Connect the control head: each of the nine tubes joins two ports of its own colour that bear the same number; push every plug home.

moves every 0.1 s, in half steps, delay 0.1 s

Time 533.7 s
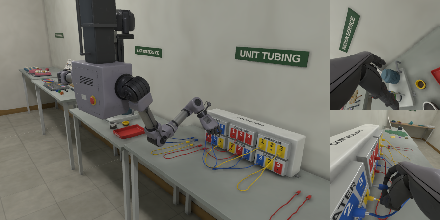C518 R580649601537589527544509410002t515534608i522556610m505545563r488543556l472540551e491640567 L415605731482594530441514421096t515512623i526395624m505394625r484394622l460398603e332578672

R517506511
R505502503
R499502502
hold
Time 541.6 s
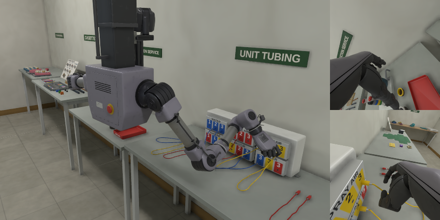C518 R635645524533591525545508411009t516529608i522564609m505543574r489540566l473538559e545635495 L444605697482594530440514421096t515512623i526395624m505394625r484394622l460398603e360579639

R553550428499494502500
R550560432498494499500
R549566434498494499500
R546568435500494500500
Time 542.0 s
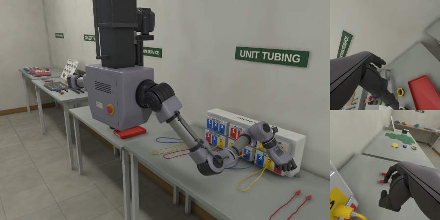C518 R646656509532591526549508413009t516529608i522564609m505543574r489540566l473538559e549630478 L444605697482594530440514421096t515512623i526395624m505394625r484394622l460398603e360578639

R548568436500494500500
R545568441
R530564460498498499500
R514556483
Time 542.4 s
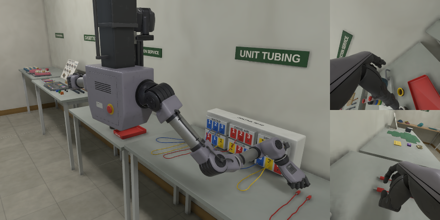C518 R655669496530591527552508415009t516529608i522564609m505543574r489540566l473538559e550627473 L444605696482594530440514421096t515512623i526395624m505394625r484394622l460398603e360578639

R502536497
R499516502
hold
hold
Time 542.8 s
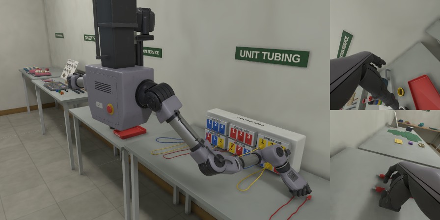C518 R656676495530591527552508415009t516529608i522564609m505543574r489540566l473538559e550628476 L444605697482594530440514421096t515512623i526395624m505394625r484394622l460398603e360578639

hold
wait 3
R501500503
hold
hold
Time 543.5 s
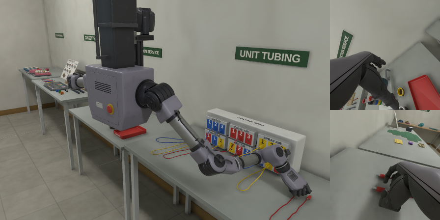C518 R656676495531591527552508415009t516529608i522564609m505543574r489540566l473538559e550628476 L444605696482594530440514421096t515512623i526395624m505394625r484394622l460398603e360578639

hold
R501510503
R501520506
R501526506502498501500
R501524506
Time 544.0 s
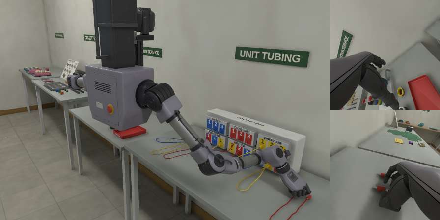C518 R656678496530591527552508415009t516529608i522564609m505543574r489540566l473538559e550629478 L444605697482594530440514421096t515512623i526395624m505394625r484394622l460398603e360578639

R501514503
hold
R500502500
Rt500501500i500499500
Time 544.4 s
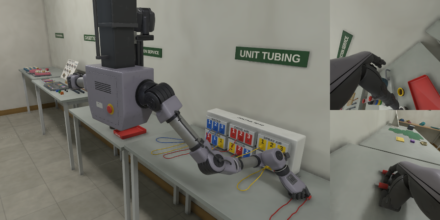C518 R656681496530591528553508415009t516530608i522563609m505543574r489540566l473538559e550629479 L444605697482594530440514421096t515512623i526395624m505394625r484394622l460398603e360578639

Rt500505500i500496500
hold
Ri500496501
Ri500496501
Rt500499500i500499499
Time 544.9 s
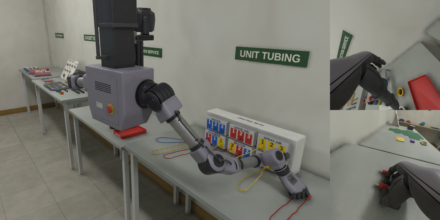C518 R657680496530591528553508415003t516534608i522560610m505543574r489540566l473538559e550629479 L444605696482594530440514421096t515512623i526395624m505394625r484394622l460398603e360578639

Rt501503498i500496497m500500497r500500498l500500499
Rt501508496i499492495r500500497l500500497
R497498501t501507497i500493496m500500497
R489476495t500504499i500495499m500500497r500500497
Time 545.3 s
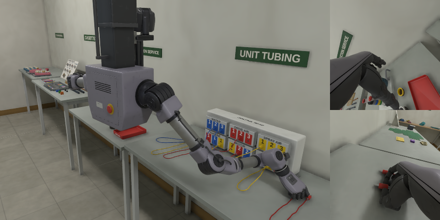C518 R656681496530591528553508415001t516534607i522558608m505543572r489540564l473538557e550629479 L444605697482594530440514421096t515512623i526395624m505394625r484394622l460398603e360578639

R476456496501502498500i500497499m500500497r500500497l500500498
R459458528502504497500m500500497l500500498
R447470568502508497500t501505498i499495497m500500497r500500497l500500498
R443482596504510498500t501506498i499494497m500500497l500501498
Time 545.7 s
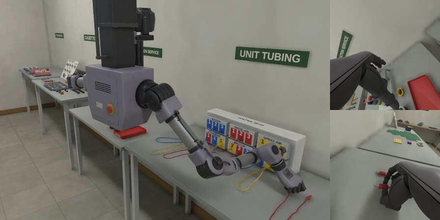C518 R651673499532591528551508414001t515534607i522558609m505543568r489540561l473538555e547630473 L444606696482594530440514421096t515512623i526395624m505394625r484394622l460398603e360578639

R445484603503510499500t502507497i500493496m500500497r500501497l500501498
R452472593500508500500t502508497i499492496m500500497r500501497l500501498
R458454580500508500500t502509496i499491495l500501498
R475426551t502510496i499490495m500501498r500501498
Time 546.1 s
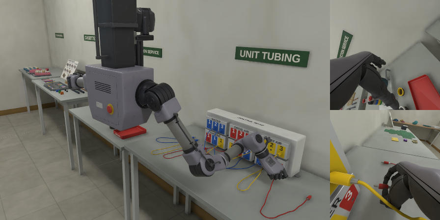C518 R640668519535590526545508411001t515535607i522557609m505544565r488541557l473539552e542637486 L444605697482594530440514421096t515512623i526395624m505394625r484394622l460398603e360578639

R492402523l500501499
R499388504500500500500m500501499r500502499
R501400503501500498500
R497462508502500497500
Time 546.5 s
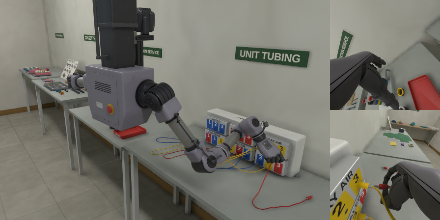C518 R638649523536590526544509410001t514535607i522557609m505545563r488543556l472540551e545635491 L444605696482594530440514421096t515512623i526395624m505394625r484394622l460398603e360578639

R498536511
R496586507503500499500
R498600503
R502602504t502507498i499493497
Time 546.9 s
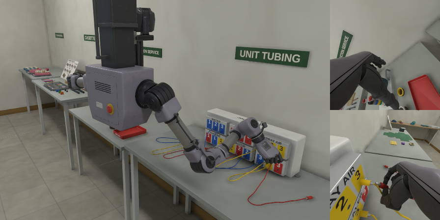C518 R637656525537589528544510411001t514535607i522557609m505545563r488543556l472540551e543636492 L444605697482594530440514421096t515512623i526395624m505394625r484394622l460398603e360578639

R509594508t502508497i499492496
R518568517t502509497i499490495
R526538522t502510496i499489494
R522516517t503510496
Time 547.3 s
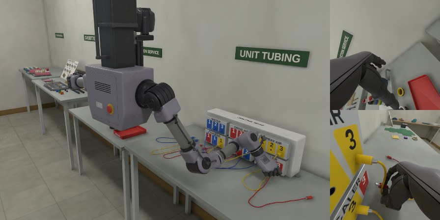C518 R640673527537589528544510411000t514536608i522557610m505545563r488543556l472540551e539639495 L444605696482594530440514421096t515512623i526395624m505394625r484394622l460398603e360578639

Rt503507497i500492496
R501502498t503504499i500495498
R500500500
Ri500494497
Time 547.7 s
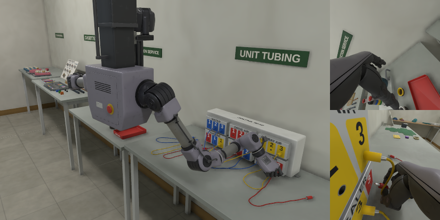C518 R642674529537589528544510411001t514535608i522557610m505545563r488543556l472540551e541638499 L444605696482594530440514421096t515512623i526395624m505394625r484394622l460398603e360578639

hold
hold
R500500500499494497500
R503500499501488496500
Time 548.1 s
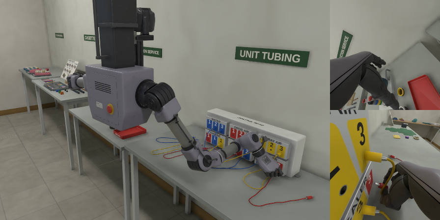C518 R642674529537589528544510411001t515535608i522557610m505545563r488543556l472540551e541638499 L444605696482594530440514421096t515512623i526395624m505394625r484394622l460398603e360578639

R503500499502486497500
R503502499501486498500
R503500502502486497500
R503500502502486497500
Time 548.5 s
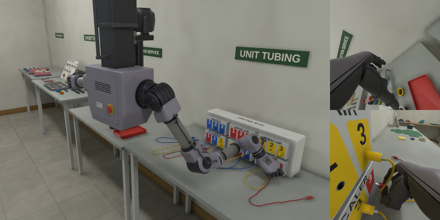C518 R642674529536588532553509416001t515535608i522557610m505545563r488543556l472540551e540639496 L444605696482594530440514421096t515512623i526395624m505394625r484394622l460398603e360578639

R504500501502486497500
R504500501502486497500
R503500502502486497500
R502502501501488498500
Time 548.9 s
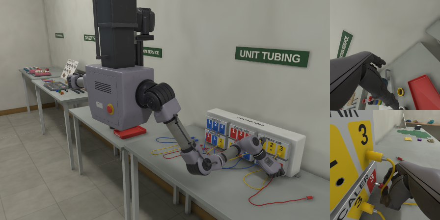C518 R643674530535586537561509422001t515535608i522557610m505545563r488543556l472540551e539639492 L444605697482594530440514421096t515512623i526395624m505394625r484394622l460398603e360578639

hold
R501500498500496500500
hold
R500500500
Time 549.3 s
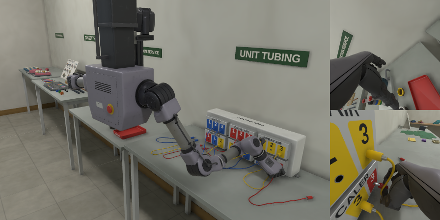C518 R643674530533586539565509425001t515535608i522557610m505545563r488543556l472540551e539639490 L444605697482594530440514421096t515512623i526395624m505394625r484394622l460398603e360578639

hold
hold
R502502501500498500500
R502502501500494500500
R502502501500492500500
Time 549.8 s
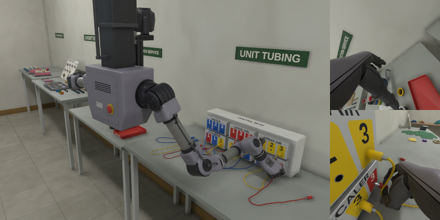C518 R643674530533586540566509426001t515535608i522557610m505545563r488543556l472540551e539639489 L444605697482594530440514421096t515512623i526395624m505394625r484394622l460398603e360578639

R502502501500492500500
R505502503
R508500506
R507500507
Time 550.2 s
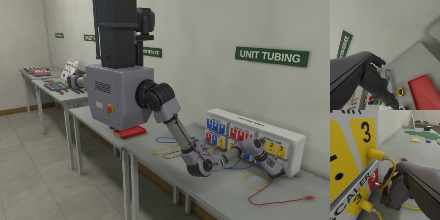C518 R644674530531586541569509428001t515535608i522557610m505545563r488543556l472540551e540638488 L444605696482594530440514421096t515512623i526395624m505394625r484394622l460398603e360578639

R504500505
hold
R502500501
hold
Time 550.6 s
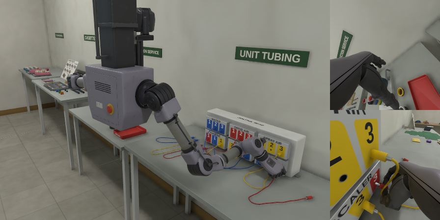C518 R645674531531586541569509428001t515535608i522557610m505545563r488543556l472540551e540638490 L444605696482594530440514421096t515512623i526395624m505394625r484394622l460398603e360578639

hold
R495500497
R492500494
R492502494498502503500
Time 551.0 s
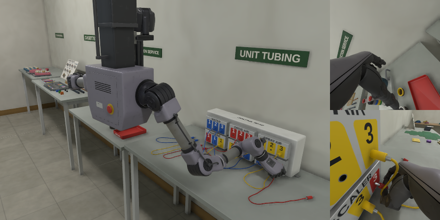C518 R644674531531586541569509428001t515535608i522557610m505545563r488543556l472540551e540638489 L444605697482594530440514421096t515512623i526395624m505394625r484394622l460398603e360578639

R495502497494504506500
R500500500492504509500
R500500500492506509500
R500500500492506509500
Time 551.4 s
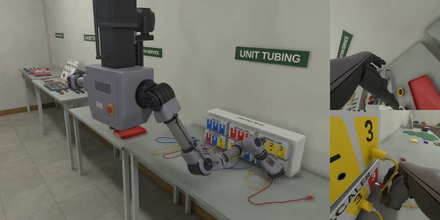C518 R644674530528589537567509426001t515535608i522557610m505545563r488543556l472540551e541638490 L444605697482594530440514421096t515512623i526395624m505394625r484394622l460398603e360578639

R497500501492506509500
R500500500492506509500
R502500501494506508500
R505500503497504505500
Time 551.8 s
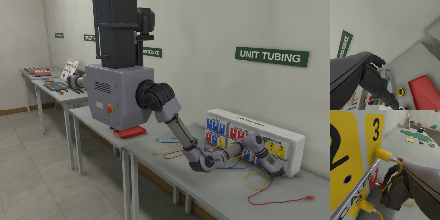C518 R643675529524592531563509423001t515535608i522557610m505545563r488543556l472540551e543637495 L444605697482594530440514421096t515512623i526395624m505394625r484394622l460398603e360578639

R507502507
R507500507
R505500503
Rt502506498
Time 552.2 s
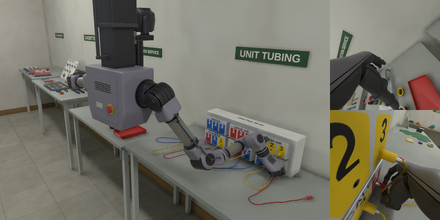C518 R644675530523593530562510422001t515535608i522557610m505545563r488543556l472540551e544636498 L444605696482594530440514421096t515512623i526395624m505394625r484394622l460398603e360578639

Rt502507497i500493496
Rt502508496i499492495
Rt502509496i499491495
Rt503511495i499489494
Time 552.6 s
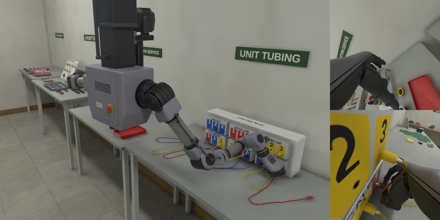C518 R644675530523593530562509422001t514535608i522557610m505545563r488543556l472540551e544636498 L444605696482594530440514421096t515512623i526395624m505394625r484394622l460398603e360578639

R500500500
R497500498t503508497i500492495
R496504499501504498500t502505498i499495497
R497506501502508497500
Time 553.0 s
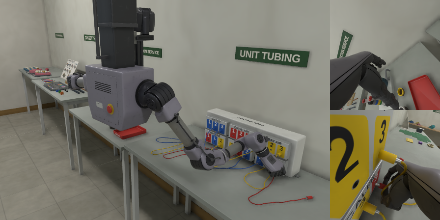C518 R644675530523593530562509422000t514535608i522557610m505545563r488543556l472540551e544636498 L444605697482594530440514421096t515512623i526395624m505394625r484394622l460398603e360578639

R497508501505512496500
R499508502505512496500
R499508502503512495500
R499508502504512493500
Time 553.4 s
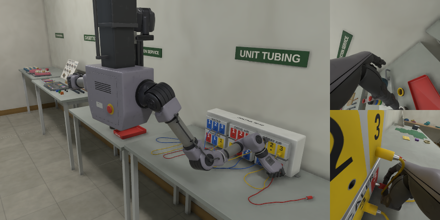C518 R644676530529591530555510417001t514535608i522557610m505545563r488543556l472540551e543637499 L444605696482594530440514421096t515512623i526395624m505394625r484394622l460398603e360578639

R499510502506512494500i499493496
R499510502505512496500t502507498
R499508502503512495500t502508497i499491495
R499508504503510495500t502509497
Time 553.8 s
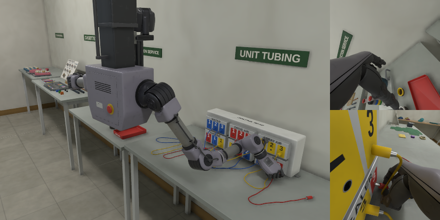C518 R644677530534589531549511414000t514535608i522557610m505545563r488543556l472540551e542637500 L444605696482594530440514421096t515512623i526395624m505394625r484394622l460398603e360578639

R502506504502506497500t503510496i499490494
R507504507t503511496i499489494
R507504507
R504502508
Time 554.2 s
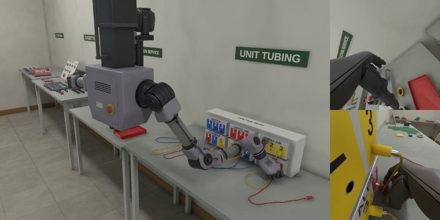C518 R645677531537588531546511412000t514536607i522557610m505545563r488543556l472540551e542637501 L444605696482594530440514421096t515512623i526395624m505394625r484394622l460398603e360578639

R501496506t503510496
R502490504
R504484505
R506482506
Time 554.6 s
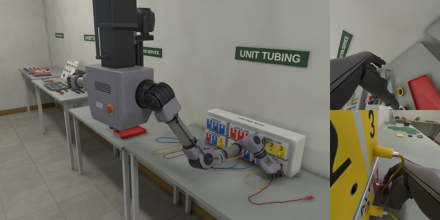C518 R645677531537588530546511412000t513536608i522557610m505545563r488543556l472540551e542637502 L444605696482594530440514421096t515512623i526395624m505394625r484394622l460398603e360578639

R506484506
hold
hold
hold
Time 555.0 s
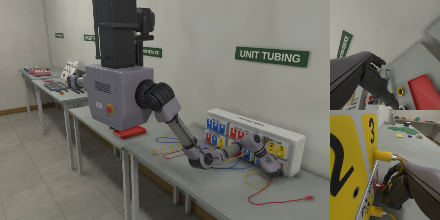C518 R645675531537588530546511412000t513537608i522557610m505545563r488543556l472540551e543637502 L444605696482594530440514421096t515512623i526395624m505394625r484394622l460398603e360578639

R509486511506508494500t505518490i498481487m500500501r500499501
R510478517509516489500t508527481i498473477l500500501
R513472523512520486500t509530478i498471473
R517472528512520486500i498470474m500500499l500500499
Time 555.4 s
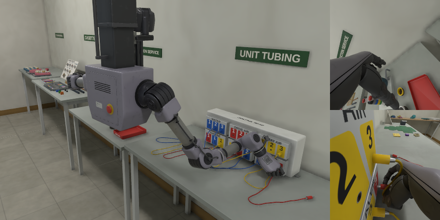C518 R646673532543585531539513409000t511538607i522558610m505545564r488542556l472540552e543637503 L444605696482594530440514421096t515512623i526395624m505394625r484394622l460398603e360578639

R518476531514518486500i498470473r500501499l500500499
R518476534516514484500i497468472
R523474537514510483500t513526480
R526474539513506485500
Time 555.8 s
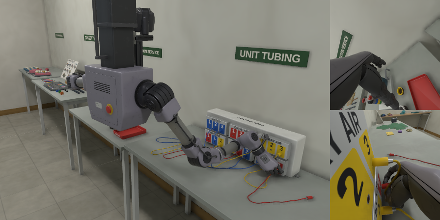C518 R647672534553579531528518406000t507544606i522561611m505545563r488543556l472540551e543636507 L444606696482594530440514421096t515512623i526395624m505394625r484394622l460398603e360578639

R531472540511502488500
R532472538t514523480i497463470
hold
R532470536
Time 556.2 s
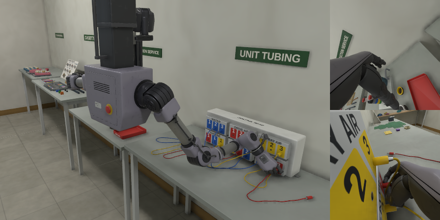C518 R648672536557576531526520405000t506546606i522563612m505545563r488543556l472540551e543636509 L443606695482594530440513421096t515512623i526395624m505394625r484394622l460398603e360578639

hold
hold
R514486514t513519484i497467475m500499500r500499500l500500501
R501498498t510507494i498477486m500500502r500498504l500499504
R496502492t506491500i500494495m500499506r500496507l501498507
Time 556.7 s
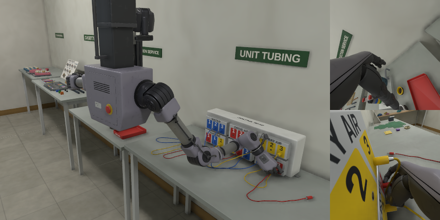C518 R648672536558575532526520406000t506546606i522563612m505545563r488543556l472540551e542636508 L443606696482594530440514421096t515512623i526395624m505394625r484394622l460398603e360578639

R491498492t506493502i500493498m500499507r500498506l500499506
R477484484t506491502i500498498m500500506r500499507l500499504
R461466476t507488502i500501498m500500506r500501507l500499503
R459442475t504490501i500502497r500500504
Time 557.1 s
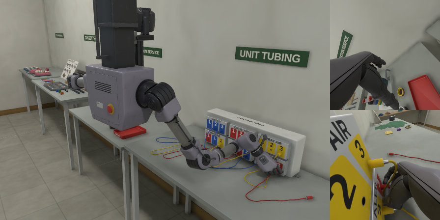C518 R646671534559574534528521406000t512538607i522561611m505544570r489540563l473538558e539639502 L444605697482594530440514421096t515512623i526395624m505394625r484394622l460398603e360578639

R468418479499500502500t502495501i500504500m500499503r500500501
R486400488498500503500r500500499
R499396490497502505500t499501500
R513418466496502507500
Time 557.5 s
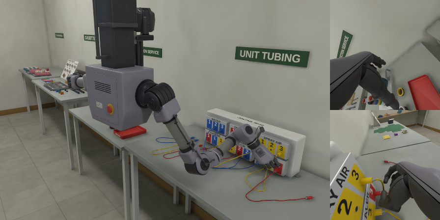C518 R639656529558575533527520406009t516529609i522563609m505543574r489540567l473537560e538639495 L444605696482594530440514421096t515512623i526395624m505394625r484394622l460398603e360578639

R526452436493502507500
R537500419491504511500
R545536419491506513500
R549554424491506513500
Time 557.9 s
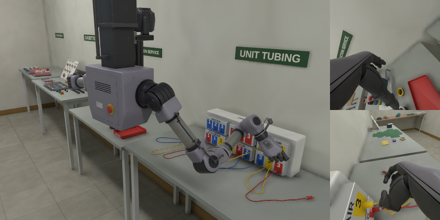C518 R644646518554579528524518405009t515530609i522563609m505543574r489540567l473537560e547633487 L444605696482594530440514421096t515512623i526395624m505394625r484394622l460398603e360578639

R550560423488504514500
R551560421488504514500
R551560421488506514500
R552562422488506514500
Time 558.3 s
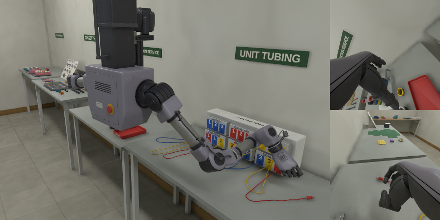C518 R653658502547586521520513403009t515530609i522563610m505543574r489540567l473537560e552628483 L444605696482594530440514421096t515512623i526395624m505394625r484394622l460398603e360578639

R547560430489506512500
R531560454492504509500
R516554477
R503538495
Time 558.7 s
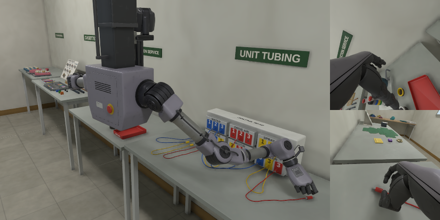C518 R662671487539591513515508401009t515530609i522563610m505543574r489540567l473537560e559623489 L444605696482594530440514421096t515512623i526395624m505394625r484394622l460398603e360578639

R500516500
R500502500500500500500
hold
hold
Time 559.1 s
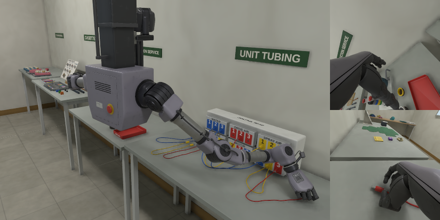C518 R663676486539591513515508401009t515530609i522563610m505543574r489540567l473537560e559623491 L444605696482594530440514421096t515512623i526395624m505394625r484394622l460398603e360578639

hold
R503504502500506500500
R507506504500510500500
R509508508500512500500
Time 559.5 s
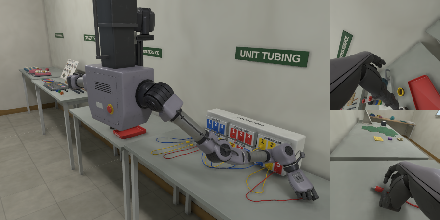C518 R663676486539591512513508401009t515530609i522563610m505543574r489540567l473537560e560622492 L444605696482594530440514421096t515512623i526395624m505394625r484394622l460398603e360578639

R507514507500510500500
R503520502500508500500
R502524501
R500516500
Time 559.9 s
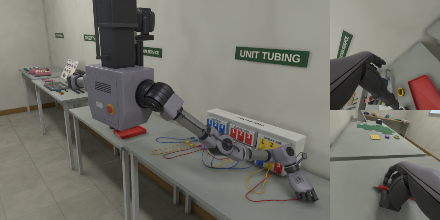C518 R664679487540591510506508401009t515530609i522563610m505543574r489540567l473537560e563618500 L444605697482594530440514421096t515512623i526395624m505394625r484394622l460398603e360578639

R499506502
hold
Rt500501500i500498500
Rt500504500i499495500
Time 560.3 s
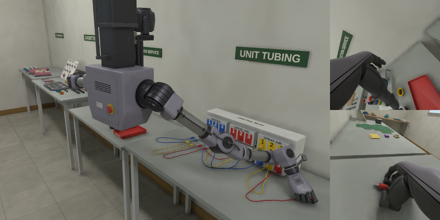C518 R665680487540591510506508400008t515530608i522563610m505543574r489540567l473537560e564617501 L444605696482594530440514421096t515512623i526395624m505394625r484394622l460398603e360578639

hold
Ri500495500
Rt500500501
Rt501501499i500497498m500500499r500500499l500500499
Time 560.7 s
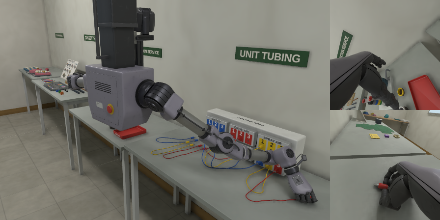C518 R664680487540591509506508400003t516533608i522559610m505543574r489540567l473537560e564617501 L444605697482594530440514421096t515512623i526395624m505394625r484394622l460398603e360578639

Rt501506497i500494496m500500497r500500497l500500497
Rt501509495i499491494
Rt500507497i499493496m500500497r500500497
Rt501505499i500495498m500500497r500500497l500500498
